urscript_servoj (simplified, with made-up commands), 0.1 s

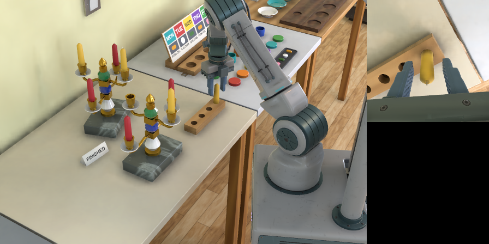R joints 38 45 -35 99 34 46 -36, 305 -470 83, 0 0 -100, -80 -61 0, 41. Torso joints 592. Base. Camera 233 1153 1153, 9 -79 -60, -99 -11 -1
servoj([0.6595, 0.7932, -0.6030, 1.7366, 0.5940, 0.8005, -0.6277])
rq_move(160)
set_torso([0.592])
set_base([0.000, 0.000, 0.0000])

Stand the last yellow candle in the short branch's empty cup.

servoj([0.6630, 0.8008, -0.5966, 1.7373, 0.5998, 0.7906, -0.6310])
set_base([0.000, 0.000, -0.0001])
